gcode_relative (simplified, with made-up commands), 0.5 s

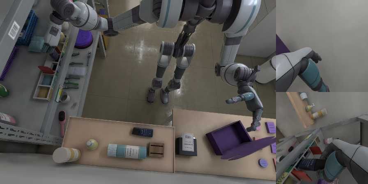R 207 -845 263, -4 -63 -78, 100 -5 -1, 37, tips 21 28 153, 29 87 155, 5 84 154. L 571 136 379, 61 -78 15, -79 -61 4, 119, tips 21 13 152, 30 -130 154, 6 -130 154. Base. Camera 760 -348 1045, -37 4 -93, -5 100 6

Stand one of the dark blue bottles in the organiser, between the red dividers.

T1 G91 G1 X0.5 Y-0.8 Z-12.0 A0.0 B0.0 C0.0 S22.5
